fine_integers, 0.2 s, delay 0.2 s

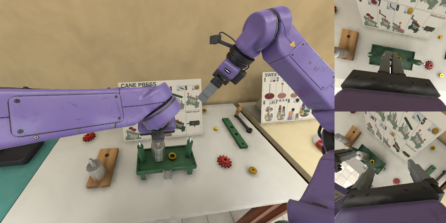R 468 -295 321, 36 28 -89, 60 -80 0, 94. L 436 -97 216, 49 -10 -87, -20 -98 0, 10. Base. Camera 134 -29 538, 75 -26 -60, -33 -95 0
46765,-29545,32104,-27642,-9263,-6627,9400,43629,-9710,21566,29692,-3036,7913,965,0,0,0

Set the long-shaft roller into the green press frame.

46659,-29493,32173,-27646,-9268,-6641,9400,43483,-9577,21350,29737,-3060,7946,0,8,-1,0
